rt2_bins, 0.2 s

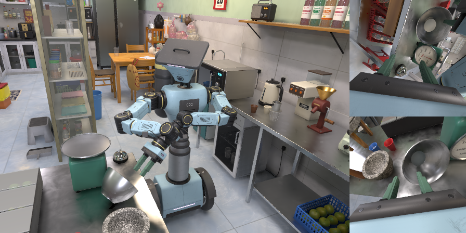R 577 -456 146, 26 -72 -64, -96 -23 -13, 47. L 389 -314 126, 16 -78 -61, 12 -59 80, 64. Camera 1404 -670 780, -84 37 -41, 38 92 4

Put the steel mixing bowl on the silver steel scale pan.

0 141 128 119 107 122 109 146 128 128 128 128 128 128 106
